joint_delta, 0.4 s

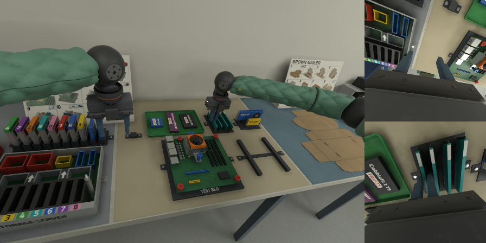R joints 85 38 -91 94 -95 86 -123, 831 -144 840, 0 0 -100, 0 -100 0, 11. L joints 110 63 -106 124 98 -87 -115, 632 302 984, 0 0 -100, 11 -99 0, 60. Torso joints 585. Base. Camera 208 247 1380, 72 -27 -64, -23 -96 14

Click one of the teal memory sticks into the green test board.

R500501500501498499501489 B500500500
